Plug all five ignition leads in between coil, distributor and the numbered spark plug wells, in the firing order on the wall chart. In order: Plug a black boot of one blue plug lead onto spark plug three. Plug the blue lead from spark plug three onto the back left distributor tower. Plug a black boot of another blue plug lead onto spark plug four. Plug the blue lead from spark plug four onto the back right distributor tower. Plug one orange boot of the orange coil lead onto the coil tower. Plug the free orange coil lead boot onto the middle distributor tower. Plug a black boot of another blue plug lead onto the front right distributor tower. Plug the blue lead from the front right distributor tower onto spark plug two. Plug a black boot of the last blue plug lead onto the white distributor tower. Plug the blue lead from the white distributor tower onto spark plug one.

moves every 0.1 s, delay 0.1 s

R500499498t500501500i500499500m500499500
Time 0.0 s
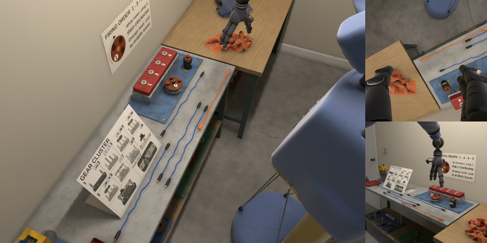C553 R571760588500600500419500442152t500408677i515590678m485590678e675642578

R500497498t500509500i500491500m500491500
R500496499t500512500i500488500m500488500
R499496499t500511499i500489499m500489499
Rt500508499i500490499m500490499
Rt500507500i500489500m500489500
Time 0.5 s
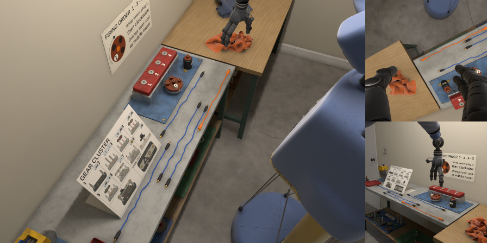C553 R571760588500600500419500442134t500421677i515577678m485577678e675641578

R500498498t500506500i500488500m500488500
Rt500506500i500488500m500488500
Rt500507500i500488500m500488500
Rt500508500i500488500m500488500
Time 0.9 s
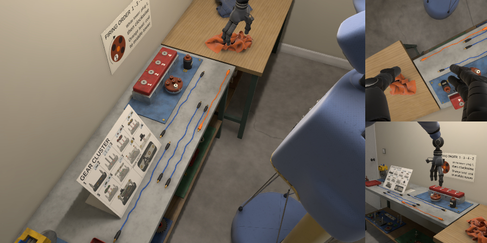C553 R571759588500600500419500442114t500428677i515565678m485565678e675641578

R500497497t500508500i500488500m500488500
Rt500509500i500488500m500488500
Rt500509500i500488500m500488500
Rt500510500i500488500m500488500
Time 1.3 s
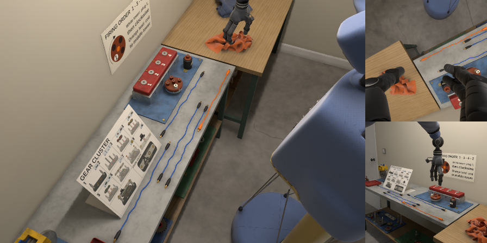C553 R571759588500600500419500442087t500439677i515549678m485549678e675641578

Rt500510500i500488500m500488500
Rt500510500i500488500m500488500
R499497498t500511500i500488500m500488500
R499493498t500512500i500488500m500488500e499497501
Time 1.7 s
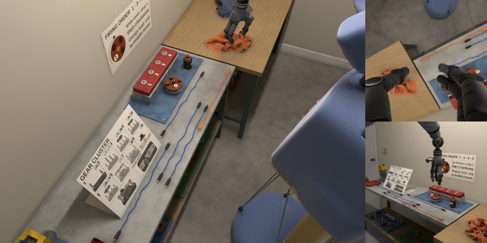C553 R571759588500600500419500442061t500451677i515535678m485535678e675641578

R499488498t500512500i500488500m500488500e499491501
R500482498t500512500i500495500m500495500e499485501
R500478498t500512500i500495500m500495500e499482501
R500473498t500513500e500479501
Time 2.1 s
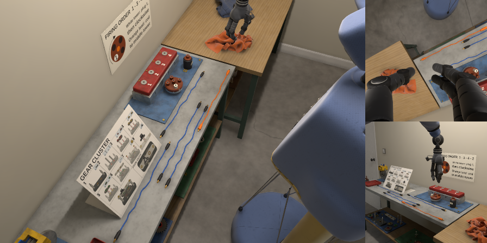C553 R571754588500600500419500442035t500466677i515523678m485523678e675634578

R500471498t500502499i500497499m500497499e500478500
R500473499t500508497i500492498m500492498e500480500
R500478499t500515494i500487495m500487495e499483501
R500481499t500503501i500501501m500501501e498484502
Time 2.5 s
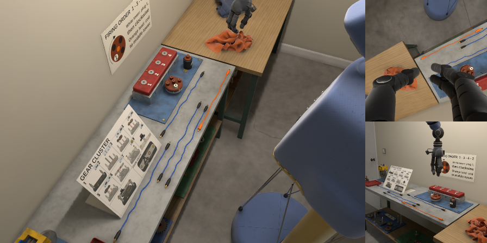C553 R571744588500600500419500442024t500473676i515520677m485520677e676627577

R499480498t500496503i500505502m500505502e498482502
R499477498t500495504i500508503m500508503e499481501
R500477498t500499501e499482501
R500477498e500482501
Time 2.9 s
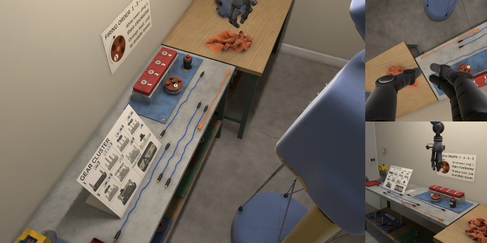C553 R570736588500600500419500442020t500476677i515519678m485519678e675618578

R500478498e499482501
R500480498e499483501
R500481498e499484502
R499478498e499482502
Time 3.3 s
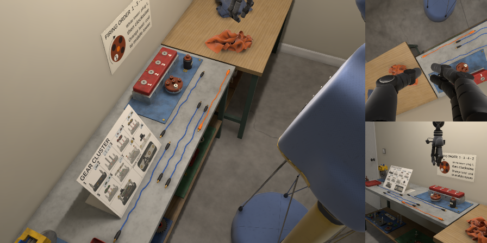C553 R571727588500600500419500442021t500477677i515520678m485520678e676610577

R499475498e499480501
R500477498e499481501
R500478498e499482501
R500479498e499483502
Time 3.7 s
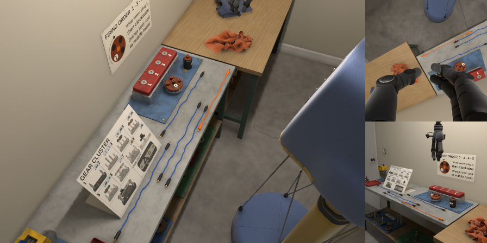C553 R571717588500600500419500442021t500477677i515520678m485520678e676599578

R500479499e499482502
R500481499e498482502
R499484498e498485502
R499490497e499492502
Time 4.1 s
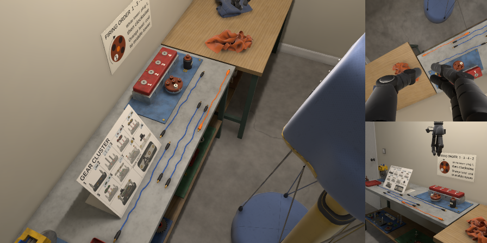C553 R571710588500600500419500442021t500477677i515520678m485520678e675591578

hold
hold
hold
hold
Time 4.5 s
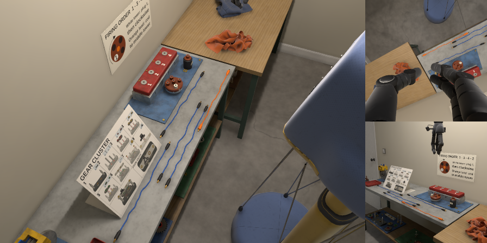C553 R570708588500600500419500442021t500477677i515520678m485520678e675590578

R500498498
B500502501
B498510503
B495522508
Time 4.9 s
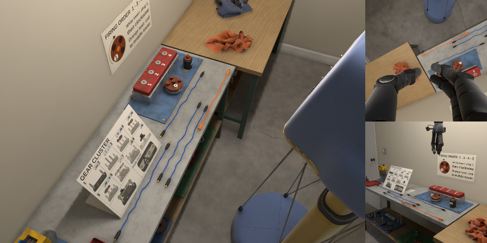C553 R569708587499600499419499441021t500477677i515520678m485520678e673590577

B492535512
B489546516
B487554519
B486560522
